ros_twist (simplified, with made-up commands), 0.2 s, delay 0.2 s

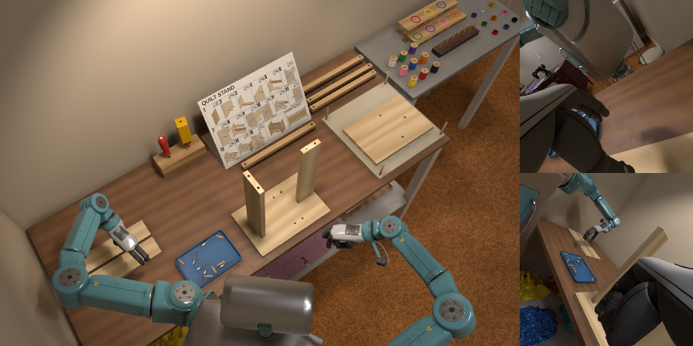R 462 -49 1010, -14 31 -94, -15 93 33, 0, tips 21 44 81, 17 48 124, 6 44 74. L 194 535 914, -6 -10 -99, 15 98 -11, 77, tips 15 -1 124, 21 -93 125, 4 -93 125. Base. Camera -121 -116 2397, 45 24 -86, 43 -90 -2

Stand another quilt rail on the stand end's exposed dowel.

right_twist: {linear: {x: 0.000, y: 0.000, z: 0.000}, angular: {x: 0.00, y: 0.00, z: 0.00}}
right_gripper: {position: 0.000}
right_thumb: {thumb_x: 0.000, thumb_y: 0.000, thumb_z: 0.000}
right_index: {index_x: 0.000, index_y: 0.000, index_z: 0.000}
right_middle: {middle_x: 0.000, middle_y: 0.000, middle_z: 0.000}
left_twist: {linear: {x: -0.108, y: 0.085, z: -0.049}, angular: {x: 0.12, y: -0.10, z: -0.53}}
left_gripper: {position: 0.077}
left_thumb: {thumb_x: 0.000, thumb_y: 0.000, thumb_z: 0.000}
left_index: {index_x: 0.000, index_y: 0.000, index_z: 0.000}
left_middle: {middle_x: 0.000, middle_y: 0.000, middle_z: 0.000}
cmd_vel: {linear: {x: 0.000, y: 0.000}, angular: {z: 0.00}}
